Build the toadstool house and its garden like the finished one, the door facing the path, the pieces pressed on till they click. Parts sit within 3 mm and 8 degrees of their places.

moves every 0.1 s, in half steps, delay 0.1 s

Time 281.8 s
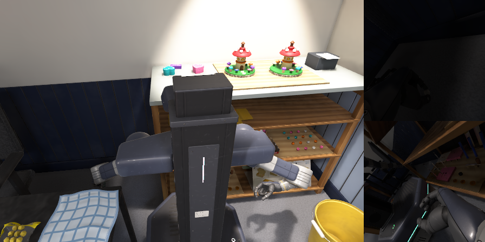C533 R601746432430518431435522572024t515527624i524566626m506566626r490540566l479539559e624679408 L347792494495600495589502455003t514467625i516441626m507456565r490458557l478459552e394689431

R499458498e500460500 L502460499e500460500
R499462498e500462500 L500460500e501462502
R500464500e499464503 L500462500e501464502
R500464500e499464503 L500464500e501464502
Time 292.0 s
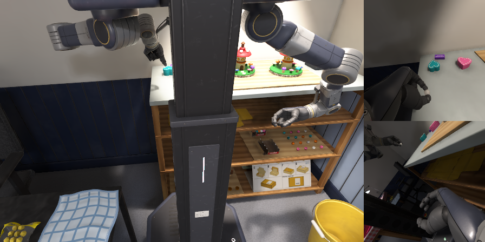C533 R601624432430518431435522572024t515527624i524566626m506566626r490540566l479539559e624556409 L479574496538591518540501409004t514467625i516441626m507456565r490458557l478459552e393534454

L602510503505514490500e574524566
L602512503505516490500e572524556
L600514504502516489500e570524545
L600514506502516489500e570522538
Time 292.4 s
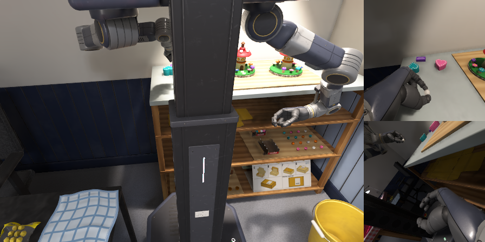C533 R601624432430518431434522572024t515527624i524566626m506566626r490540566l479539559e624556409 L503576497547587516530501405004t514467625i516441626m507456565r490458557l478459552e409539469

L601516505504516488500e569522532
L600518504503516486500e566524524
L599520505501518487500e563522519
L597522506503518486500e561524513
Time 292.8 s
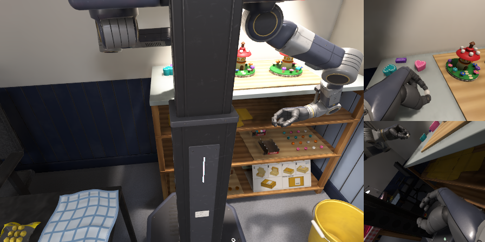C533 R601624432430518431435522572024t515527624i524566626m506566626r490540566l479539559e623555409 L527580498556582510518500402004t514467625i516441626m507456565r490458557l478459552e425544477

L597526506502518484500e558526508
L595532507502520484500e553526504
L592536509501522483500e548526500
L579544508500524481500e536530493
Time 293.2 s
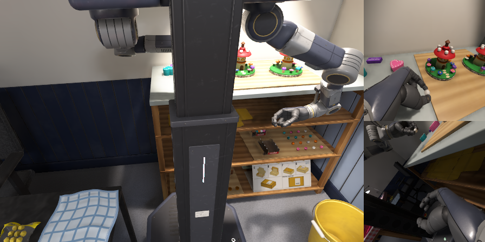C533 R601624432430518431435522572024t515527624i524566626m506566626r490540566l479539559e624555409 L550586500565576502503500400004t514467625i516441626m507456565r490458557l478459552e439549479

L562546507500524481500e524530489
L537536505500518486500
L514524503499512491500
L501512502499506496500
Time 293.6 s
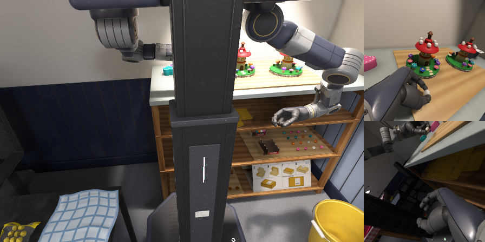C533 R601624432430518431435522572024t515527624i524566626m506566626r490540566l479539559e624555409 L565595500573567490486500401004t514467625i516441626m507456565r490458557l478459552e445555477

hold
hold
hold
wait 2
L496496498
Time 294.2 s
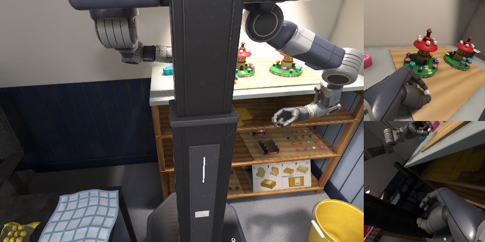C533 R601624432430518431435522572024t515527624i524566626m506566626r490540566l479539559e624555409 L565597501574566488484500401004t514467625i516441626m507456565r490458557l478459552e445556477

hold
hold
L498498497
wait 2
L497506499499500496500
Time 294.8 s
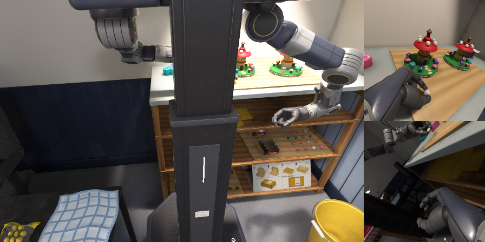C533 R601624432430518431435522572024t515527624i524566626m506566626r490540566l479539559e624555409 L565596501574566488484500401004t514467625i516441626m507456565r490458557l478459552e444556477

L497514499499500491500
L497518499500500493500
L499518498501500494500
L499518498
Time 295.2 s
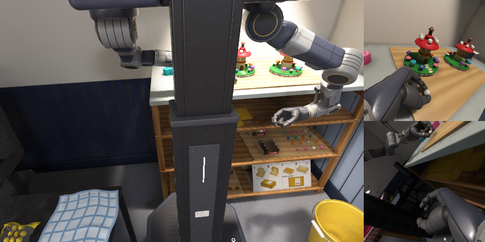C533 R601624432430518431435522572024t515527624i524566626m506566626r490540566l479539559e624555409 L565599501577562487484500401004t514467625i516441626m507456565r490458557l478459552e443560474

L498514497t501493498i501506498
L498506497t500498499i500502499
Lt500501500i500499500
L499502498t499503500i500498500
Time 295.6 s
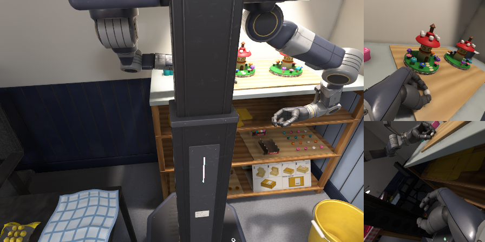C533 R601624432430518431435522572024t515527624i524566626m506566626r490540566l479539559e624555409 L565602501578561487484500401004t515467625i516440626m507456565r490458557l478459552e443563472

Lt499504500i500497500
Lt499505500i500496500
Lt498509500i499493500m500501503r500501504l500501503
Li499495500m500502504
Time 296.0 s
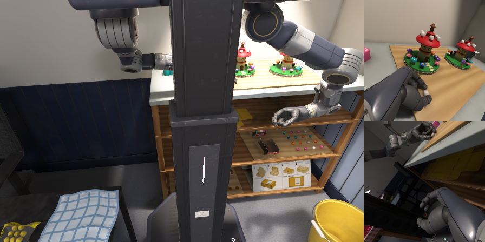C533 R601624432430518431435522572024t515527624i524566626m506566626r490540566l479539559e624555409 L565602501578561487484500401008t516470625i516437626m506456565r490458557l478459552e443563472

Lt498508500m500502505
Li500498500m500500506r500500502l500500502
L498498497r500500502
L496490498m500499504l500500502e498486508
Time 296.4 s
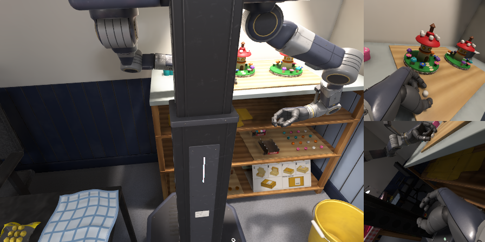C533 R601624432430518431435522572024t515527624i524566626m506566626r490540566l479539559e624555409 L565602501578561487484500401016t516476624i515432626m507457571r490459562l478460556e443563472

L494480499r499500502
L491472497501498504500t500498500r499500502l501500502
L485468495501496509500t501502500i500495500
L468460492502494518500t501508500i500489500r500500502
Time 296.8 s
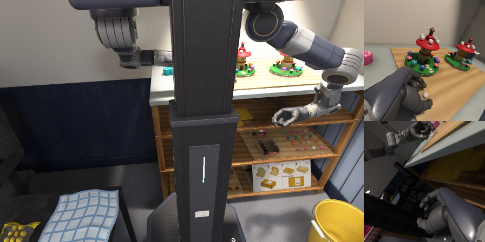C533 R601624432430518431435522572024t515527624i524566626m506566626r490540566l479539559e623555409 L563598500576563488485500401018t514477625i515431626m507457574r490459564l478460558e443560474

L450454490504494524500l500500501e483438528
L432452484504494524500r500501501e469436522
L418454480501492523500l500501501e457440514
L412456479501492521500r500501501e448446505
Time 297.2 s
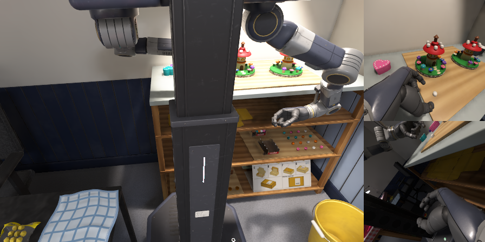C533 R601624432430518431435522572024t515527624i524566626m506566626r490540566l479539559e624555409 L551589498565575494490500400032t515485625i515421626m507457574r490459566l478460559e438549479

L409462478502494518500e443452497
L406468478501496516500e437456488
L406470478500498514500e435458481
L406472478500498514500e430460474
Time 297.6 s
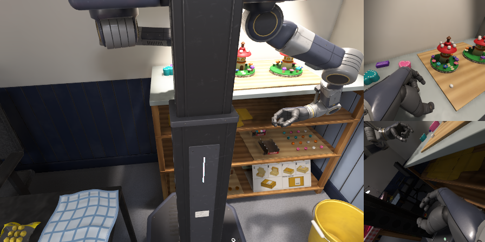C533 R601624432430518431435522572024t515527624i524566626m506566626r490540566l479539559e623555409 L530581494555583497495500400032t515486625i515420626m507457574r490460566l478461560e425538478

L405472476500496512500e425460465
L405474476499496510500e421458456
L406476478499498510500e423462445
L412478479501498509500e429464439
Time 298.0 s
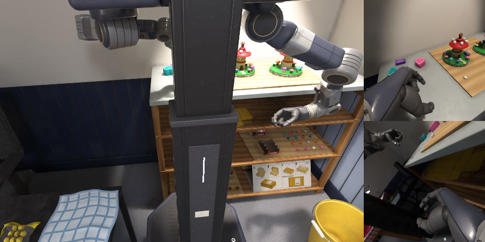C533 R601624432430518431435522572024t515527624i524566626m506566626r490540566l479539559e624556409 L509575489548588499497500400032t515486625i515420626m507457574r490460566l478461560e408529471

L422482479500498507500e435464437
L442488485499498506500
L466492491
L483496497501500502500
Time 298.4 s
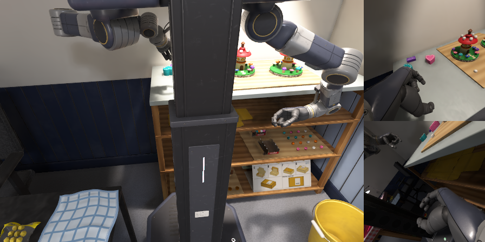C533 R601624432430518431435522572024t515527624i524566626m506566626r490540566l479539559e624556409 L494572486543590500499500400032t515486625i515420626m507457574r490460566l478461560e394522458

hold
hold
hold
hold
R497484499503498498500
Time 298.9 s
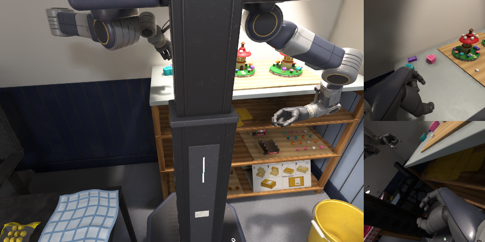C533 R601624432430518431435522572024t515527624i524566626m506566626r490540566l479539559e624556409 L493572486543590500499500400032t515486625i515420626m507457574r490460566l478461560e392522455

R497468502507496493500
R497446507515492486500
R495426510521488481500e521416460
R494416516525486479500e524392475
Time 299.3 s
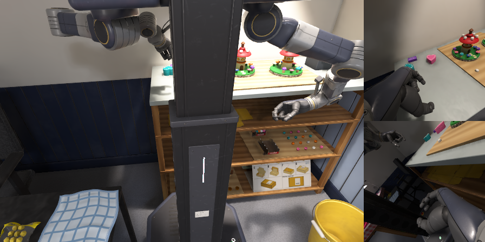C533 R601615433435529430433521571024t515527624i524566626m506566626r490540566l479539559e626548404 L493572486543590500499500400032t515486625i515420626m507457574r490460566l478461560e392522455

R488414522525486479500e521386491
R483418528526486478500e512390497
R480424532527486480500e502406496
R477430539528486481500e496420498
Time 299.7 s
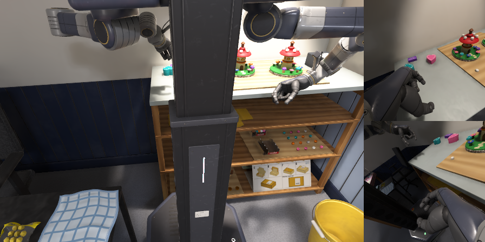C533 R599598439451553431428520567024t515527624i524566626m506566626r490540566l479539559e630524400 L493572486543590500499500400032t515486625i515420626m507457574r490460566l478461560e392522455

R474434544530486483500e494434502
R469436551530486483500e492446503
R466440558530486483500e494456509
R461444564529484486500
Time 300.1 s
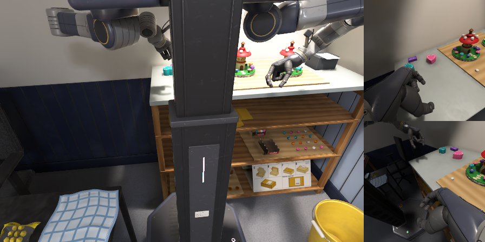C533 R593584451467574441423516562024t515527624i524566626m506566626r490540566l479539559e629508400 L493572486543590500499500400032t515486625i515420626m507457574r490460566l478461560e392522455

R458448568530486488500e503498515
R456454572532486486500
R453458574532486486500
R450464578533486488500
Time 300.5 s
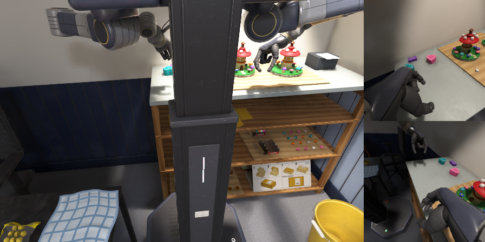C533 R585574468483589457418511556024t515527624i524566626m506566626r490540566l479539559e629504404 L493572486543590500499500400032t515486625i515420626m507457574r490460566l478461560e392522455

R450472578534486490500e510518551
R452482577534486490500
R454492573533486493500
R459502565532486494500
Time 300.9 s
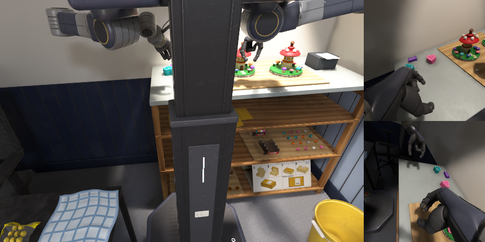C533 R574569486495598480412505548024t515527624i524566626m506566626r490540566l479539559e631506415 L493572486543590500499500400032t515486625i515420626m507457574r490460566l478461560e392522455

R463510557529488493500e502512544
R475512538523490495500e499506532
R484510520515494497500
R493504507
